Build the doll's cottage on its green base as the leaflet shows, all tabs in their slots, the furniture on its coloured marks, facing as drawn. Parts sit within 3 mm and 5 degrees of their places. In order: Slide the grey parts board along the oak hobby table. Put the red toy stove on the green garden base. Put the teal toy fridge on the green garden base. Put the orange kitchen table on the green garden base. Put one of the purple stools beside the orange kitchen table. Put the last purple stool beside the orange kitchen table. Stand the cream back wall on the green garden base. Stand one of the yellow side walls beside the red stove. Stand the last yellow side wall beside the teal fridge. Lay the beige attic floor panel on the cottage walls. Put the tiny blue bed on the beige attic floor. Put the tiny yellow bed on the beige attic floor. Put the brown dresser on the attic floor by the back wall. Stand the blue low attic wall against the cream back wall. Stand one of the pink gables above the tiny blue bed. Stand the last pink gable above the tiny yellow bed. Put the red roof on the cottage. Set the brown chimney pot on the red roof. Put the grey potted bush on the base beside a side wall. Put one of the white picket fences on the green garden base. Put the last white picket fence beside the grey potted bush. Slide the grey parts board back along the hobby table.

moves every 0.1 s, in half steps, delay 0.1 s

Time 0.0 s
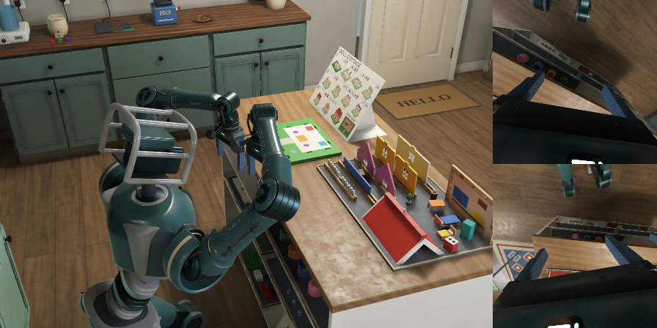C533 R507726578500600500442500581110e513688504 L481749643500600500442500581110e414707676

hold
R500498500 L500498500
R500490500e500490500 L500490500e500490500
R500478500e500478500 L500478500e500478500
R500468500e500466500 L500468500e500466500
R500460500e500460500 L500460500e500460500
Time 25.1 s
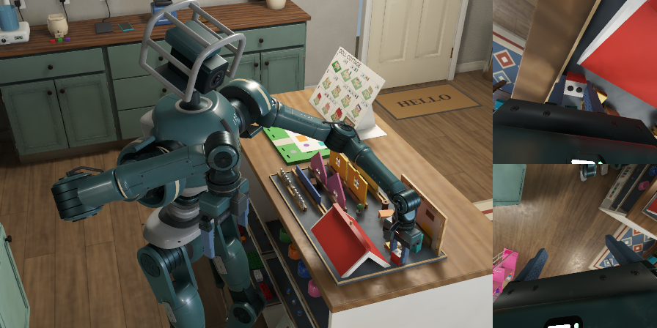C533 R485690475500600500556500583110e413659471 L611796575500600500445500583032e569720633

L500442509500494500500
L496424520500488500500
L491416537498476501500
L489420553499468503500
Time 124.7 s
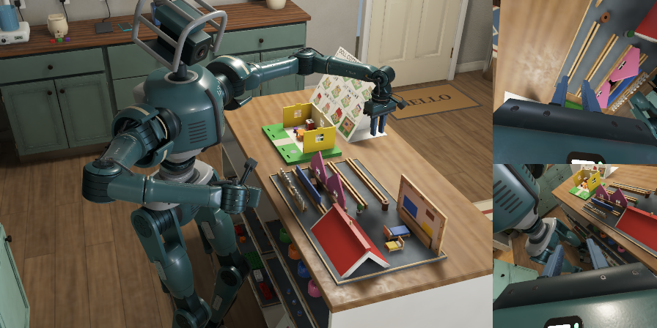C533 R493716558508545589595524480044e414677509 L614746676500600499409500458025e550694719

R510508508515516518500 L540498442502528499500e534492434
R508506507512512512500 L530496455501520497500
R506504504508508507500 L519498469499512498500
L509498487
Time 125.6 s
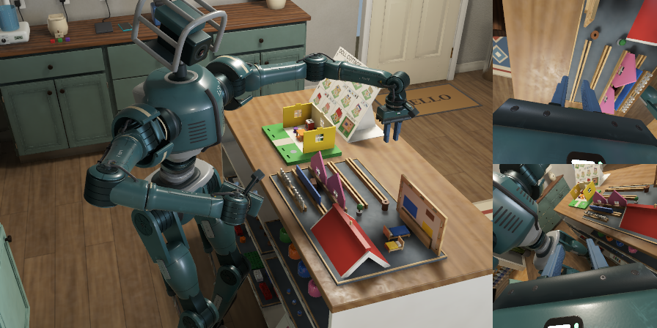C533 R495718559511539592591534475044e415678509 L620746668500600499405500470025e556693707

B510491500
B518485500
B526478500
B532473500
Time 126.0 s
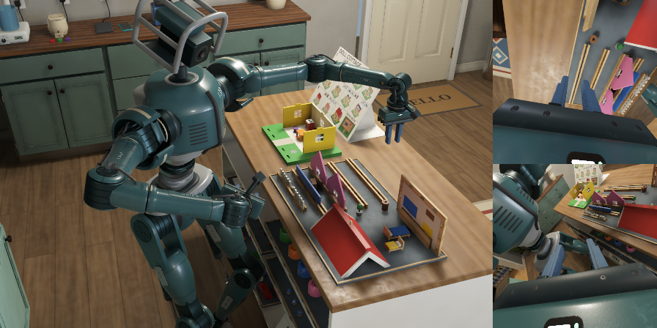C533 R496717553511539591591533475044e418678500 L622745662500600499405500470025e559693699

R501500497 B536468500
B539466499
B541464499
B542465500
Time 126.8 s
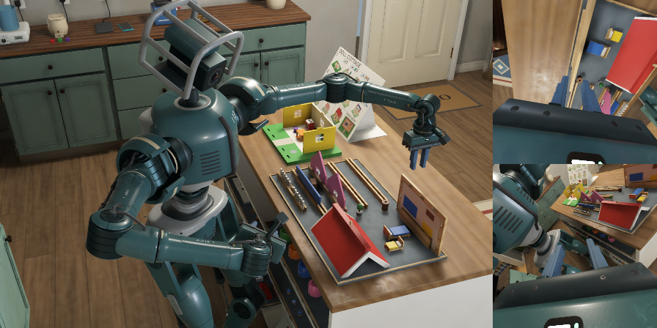C533 R508717512511539592591533475044e429678459 L633746620500600499405500470025e570693657

B521482500
B513489500
B505495500
hold
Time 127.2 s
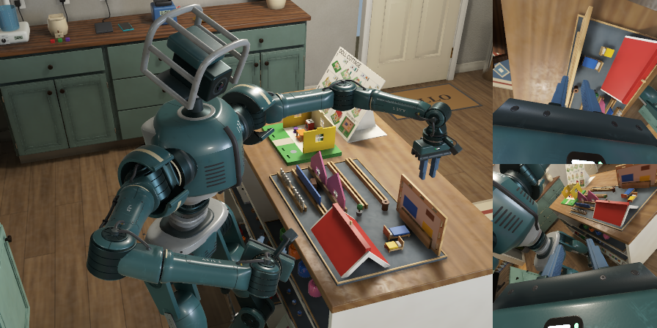C533 R510718501511538592591534475044e431678451 L636746609500600500405500470025e572693649

hold
hold
hold
hold
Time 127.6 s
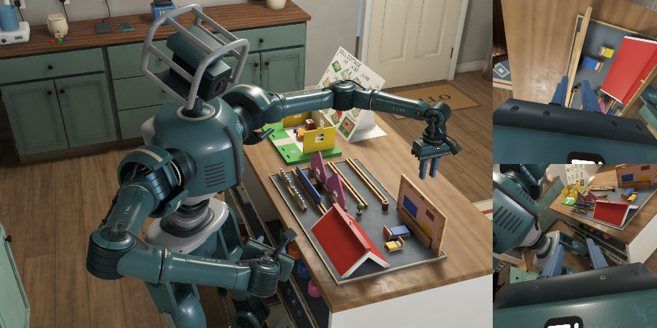C533 R510717502511539592591533475044e431678451 L636746610500600499405500470025e572693650

hold
L502510504
L504518505
L503522503
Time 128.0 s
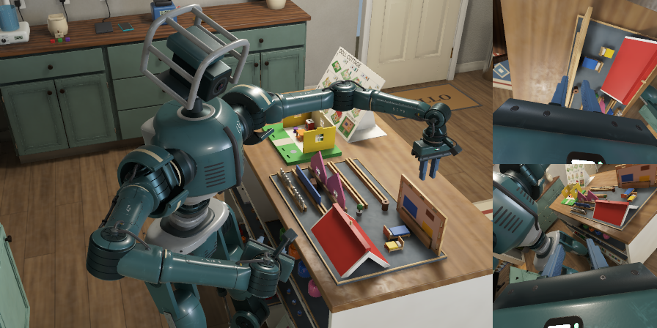C533 R510717502511539592591533475044e431678451 L636747610500600499405500470025e572694649

L500518500
L498512501
L500506500
hold
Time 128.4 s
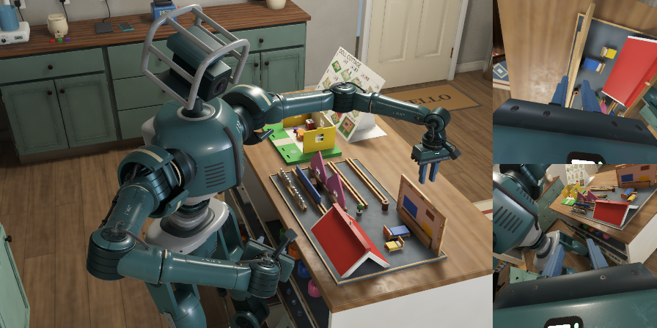C533 R510717502511539592591533475044e431678451 L636750610500600499405500470025e572695649

hold
hold
L500512500
L499530498
L498556496
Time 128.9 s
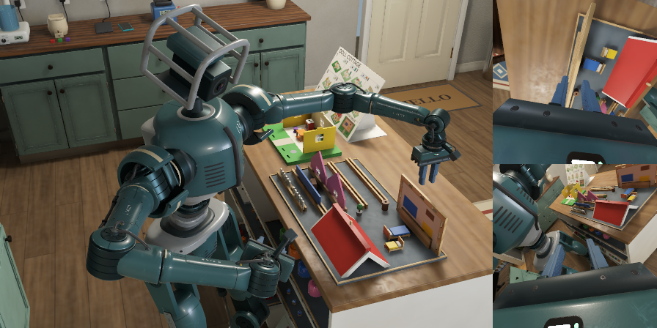C533 R510717502511539592591533475044e431678451 L636754610500600499405500470025e572696649

L497574497
L497578499
L498568501
L500550500
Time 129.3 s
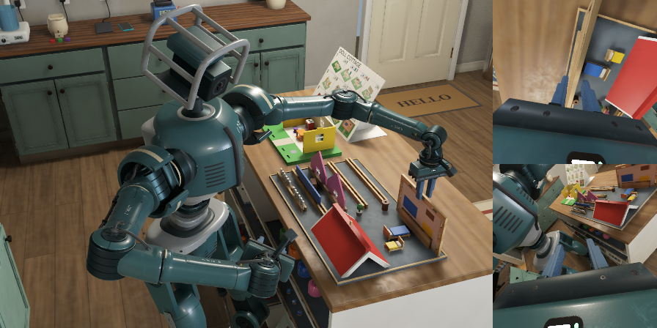C533 R510717502511539592591533475044e431678451 L636768610500600499405500470025e572701648

L500534500
L499516498
L500506500
hold
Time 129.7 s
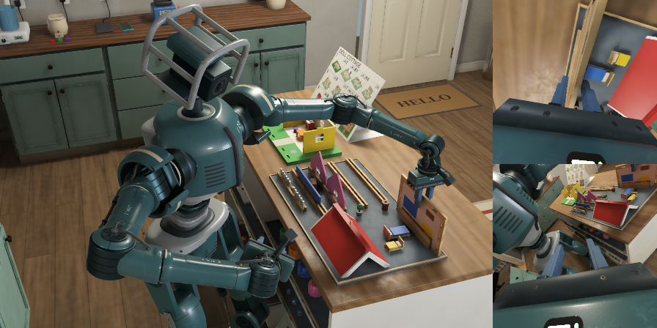C533 R510717502511539592591533475044e431678451 L636773610500600499405500470025e572703647

L500500500500500500475
hold
hold
hold
hold
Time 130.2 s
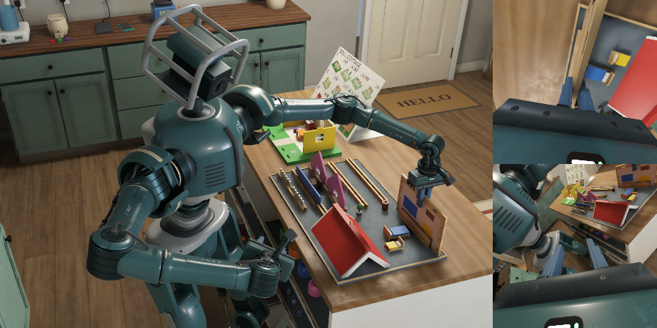C533 R510717502511539592591533475044e431678451 L636773610500600499405500470008e572703647

hold
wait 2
R503502501503502503500 L500484500
R505504502506506508500 L500466500
R509506505510512513500 L500436500
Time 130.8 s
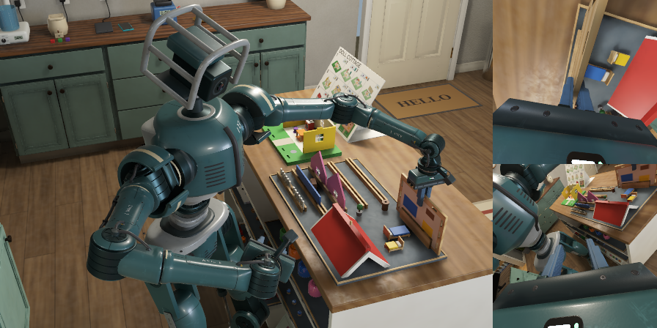C533 R511718502512537592589536474044e431679451 L636770610500600499405500470008e572702647

R510508507515516519500 L498414495
R512512508517518523500 L483404481496498506500
R516512506518518525500e503524497 L465408461491496513500
R517514503521518526500e503524497 L444428440486496522500
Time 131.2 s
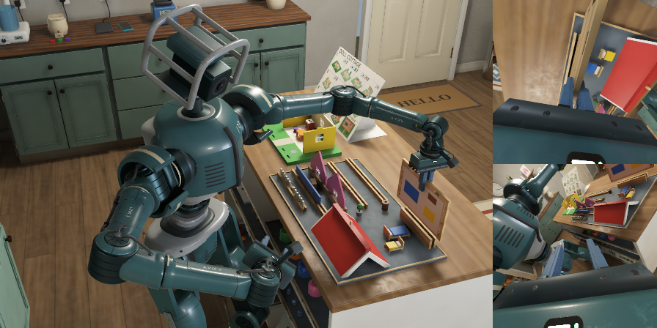C533 R514720503518528594579553469044e432682450 L632751606496600496405495469008e572696649

R516514502521518526500 L431450426482494528500
R517516503521518526500 L426468419479492531500
R517516503519518527500 L427480421477492532500
R513516501519518527500 L429490427478492534500
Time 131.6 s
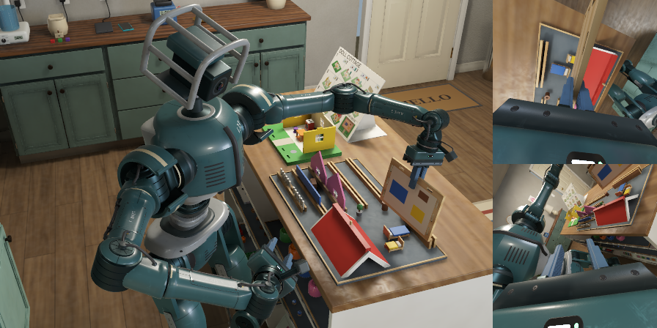C533 R517723504526518595563572469044e433685450 L617743590476595482410471467008e573696647

R513516501521518526500 L435494429480494533500
R514518498521518528500 L435496430480494533500e504516485
R514520498520516528500e500522500 L436496432480492533500e503516488
R514520498519516527500 L437496434481492535500e504518485
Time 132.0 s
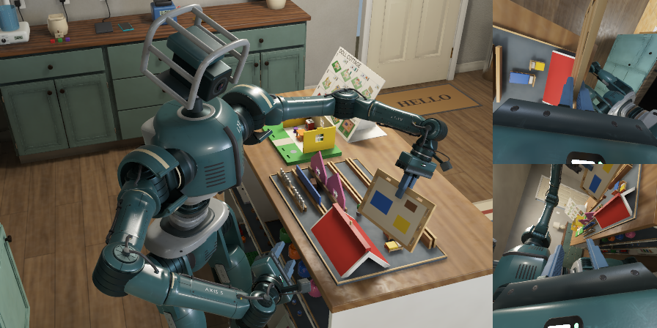C533 R521727504536510593541588475044e433689450 L602742574453581465424443469008e573699645

R512520497521516526500 L440494435481494535500
R512520497521516528500 L442494436483494534500
R512522497521516528500 L442494436483494534500
R511524495520514528500 L441494437483496534500
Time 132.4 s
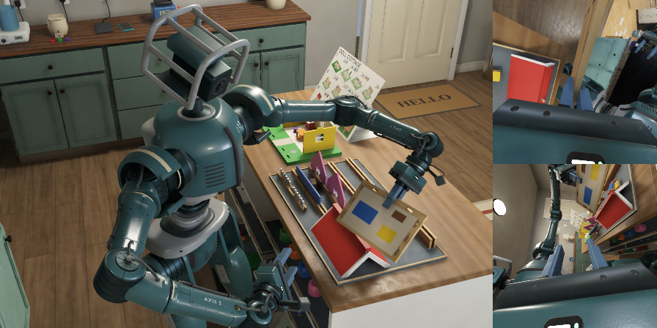C533 R523731503544504590522596485044e433692450 L591741562438565455440425474008e573704641

R510524493519514527500 L441492437483496534500
R509522496517512523500 L441490437483496534500
R507520497515510519500 L441492437483496534500
R505514498511508515500 L439492433483496536500
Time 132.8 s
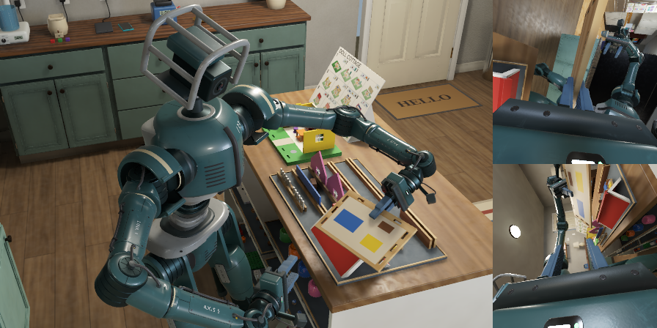C533 R525736502551500586503600498044e434695450 L577740547425538446464408484008e573712637

R504508498507506510500 L435492430483498536500
L434490427483498534500
R499502498 L431492426484498533500
L435492430485498531500e489538461
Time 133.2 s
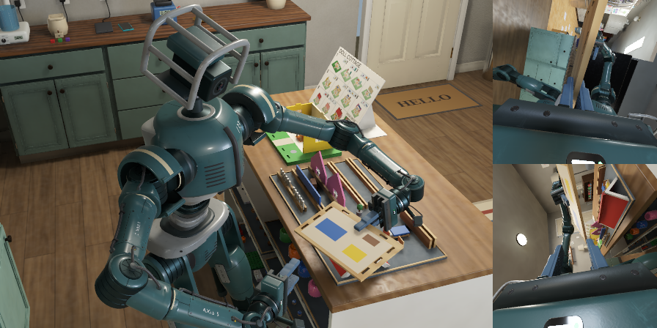C533 R525737502553500585500600500044e433696450 L565738533420515442486401494008e571721629

R500500500 L444494440489500525500
L460496456492500517500
L474496472495500509500
L488498488498500505500
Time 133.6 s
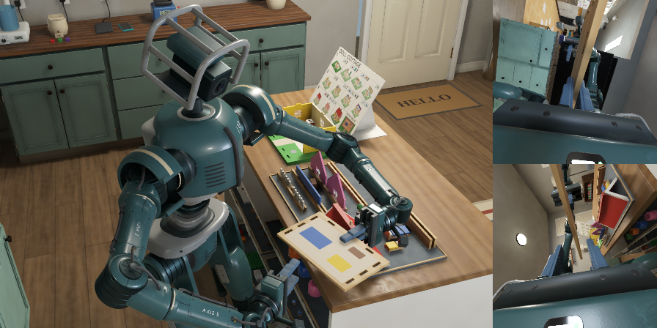C533 R526737501553500585500600500044e433696450 L555737523419501441499400500008e569726623

L496498495499500503500
hold
hold
B499501500
B497503501
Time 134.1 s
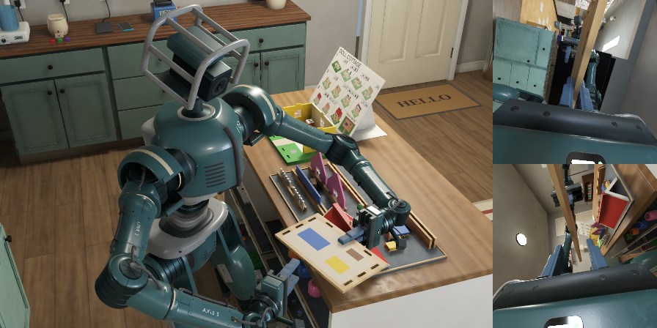C533 R526737502553500585500600500044e433696450 L555737523419500441500400500008e569727623

B494506503
L501498502498500501500 B489510506
B484515509
L499498503 B479520511
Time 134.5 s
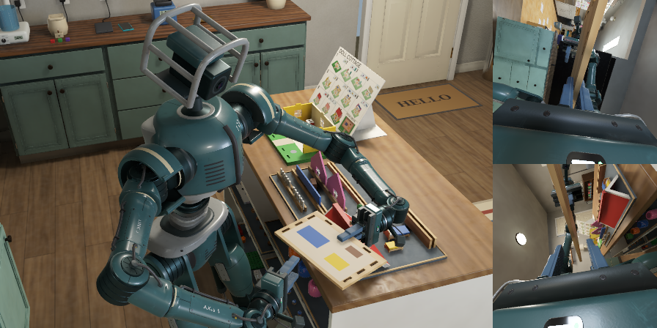C533 R525737508552500586500600500044e434696455 L555737530420500440500400500008e567727630

B476524513
B472527515
B469530517
B465533518
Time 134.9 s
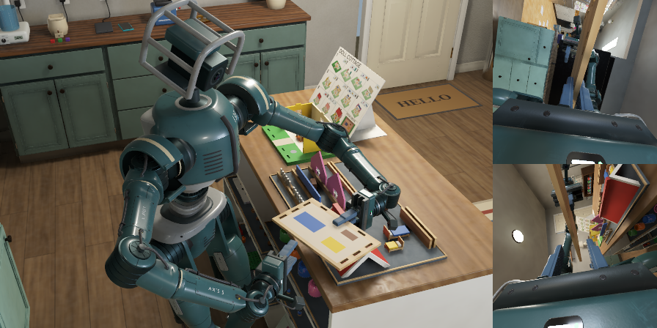C533 R525737524548500587500600500044e436696470 L554737547422500437500400500008e561727650

B463535520
B461536521
B461537521
B460538521
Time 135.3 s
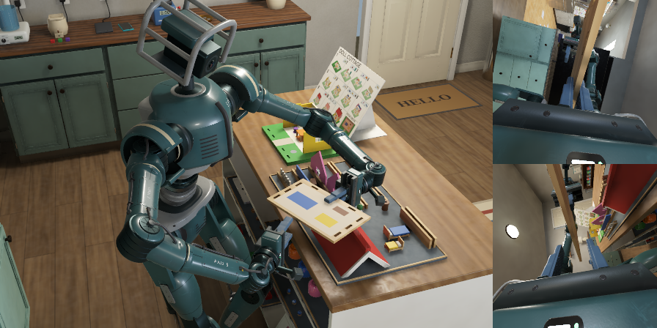C533 R523737553543500591500600500044e438696490 L550737578427500432500400500008e552727678

B460538521
B460538521
B461537521
B463535520
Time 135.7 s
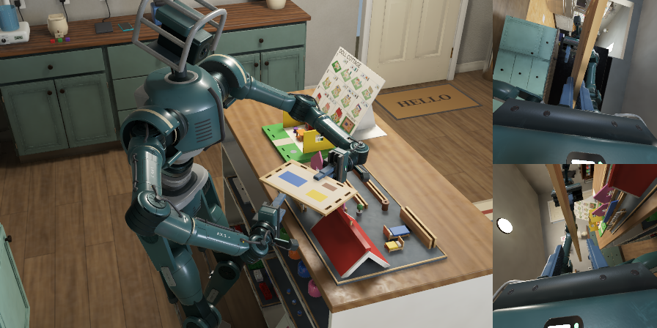C533 R520737580537500593500600500044e438696512 L545737606431500428500400500008e540727707

B466532519
B468530517
B471527515
B475524513
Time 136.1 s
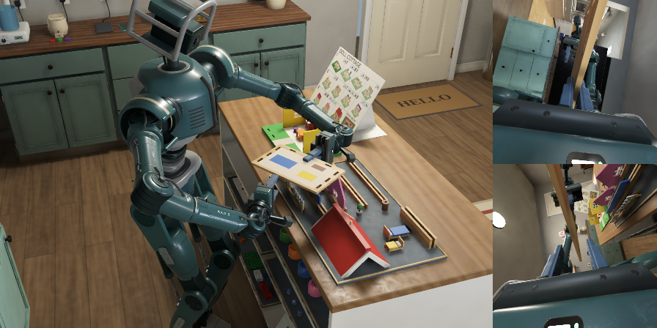C533 R516737599533500595500600500044e438696530 L540737627434500425500400500008e529727729

B480520511
B484516509
B488512507
B492507504
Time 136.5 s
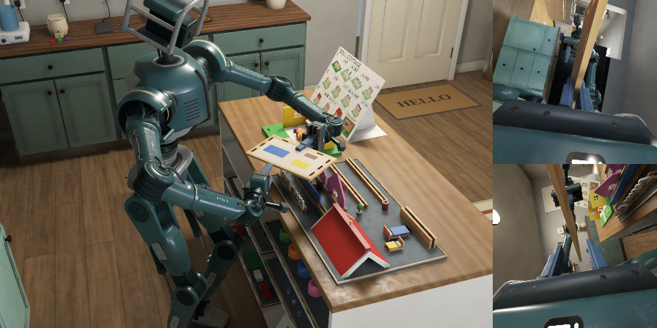C533 R513737612530500596500600500044e437696539 L536737640437500423500400500008e523727741

hold
B499503501
B498506503
B496510504
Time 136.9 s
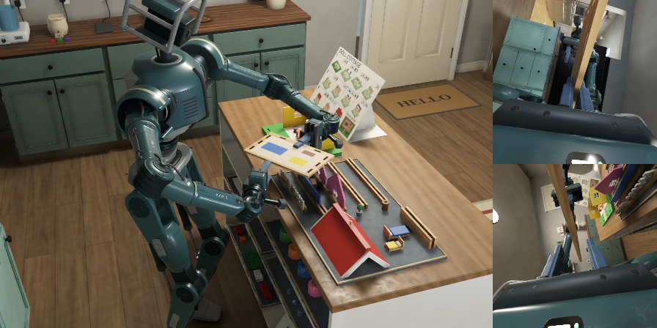C533 R512737614529500596500600500044e437696541 L536737643437500422500400500008e522727744

B494513506
B492517507
B490520509
B488524510
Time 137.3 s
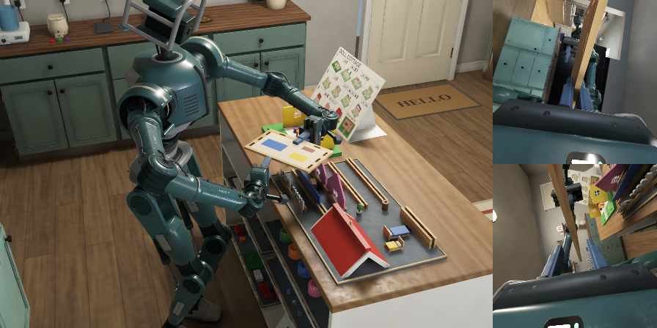C533 R513737623527500596500600500044e439696549 L536737651439500421500400500008e520727753

B487527511
B486529512
B485531514
B484534515
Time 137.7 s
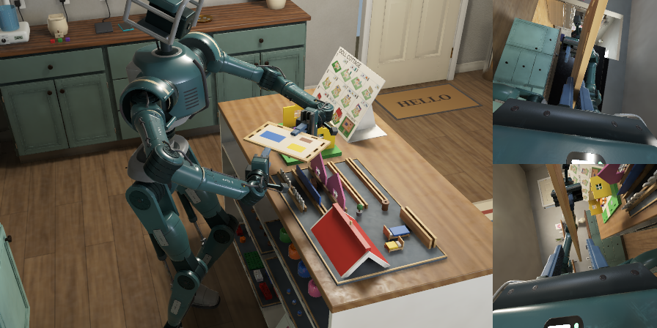C533 R513737639524500597500600500044e442696563 L535737668441500419500400500008e515727770

B483536515
B482537516
B482538517
B482539517
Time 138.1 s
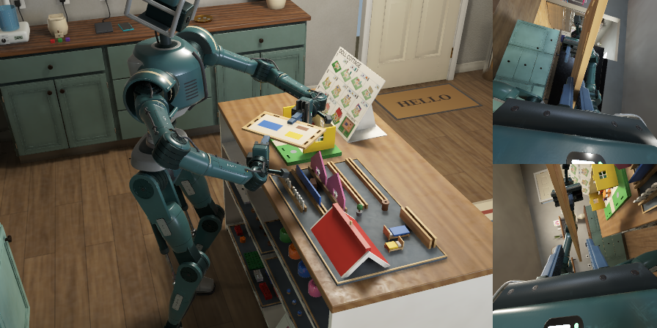C533 R512737662519500598500600500044e445696581 L532737693446500416500400500008e509727791

B481539517
B481540517
B481540517
B481539517
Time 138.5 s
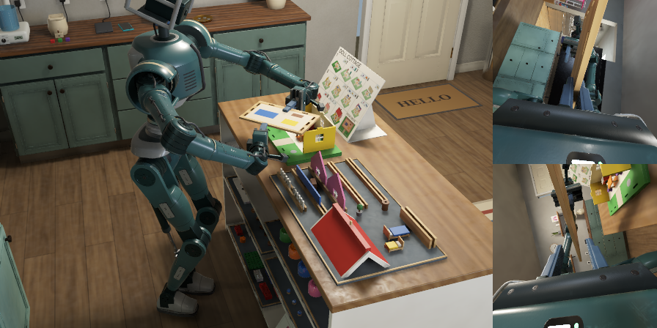C533 R511737682514500599500600500044e448696600 L529737714449500414500400500008e500727813

R500500500 B481538517
B482536516
B484535515
B485533514
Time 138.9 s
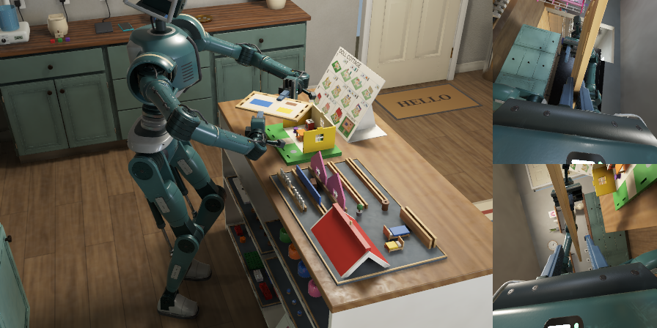C533 R507737706509500600500600500044e449696619 L524737739454500411500400500008e491727834

B486531513
B486528512
B488525511
B489522510
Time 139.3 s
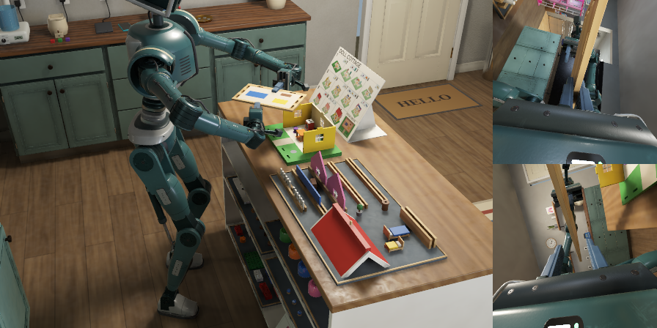C533 R505737721506500600500600500044e449696633 L521737754457500410500400500008e484727849

B491519508
B493515506
B495512505
B496508504
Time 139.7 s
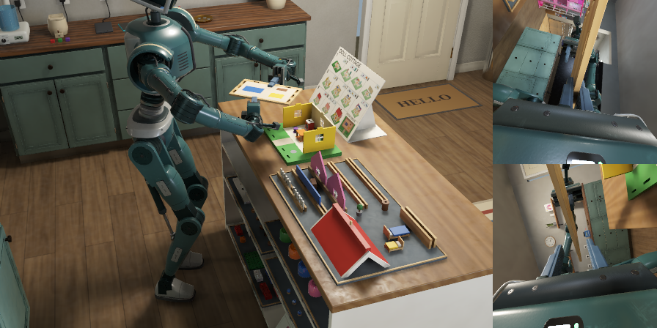C533 R503737731504500600500600500044e449696641 L518737765459500409500400500008e480727858

B498505502
hold
hold
hold
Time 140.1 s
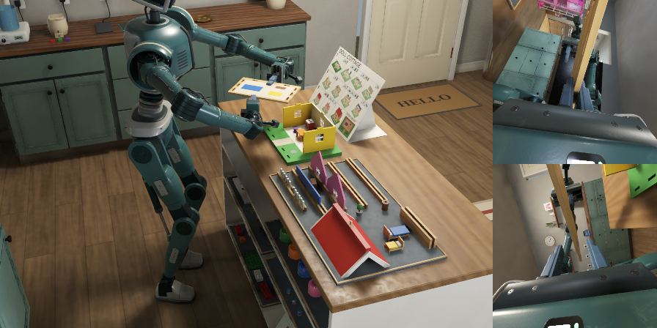C533 R503737733503500600500600500044e449696642 L518737767460500409500400500008e479727860

hold
hold
R504500509
R510500522
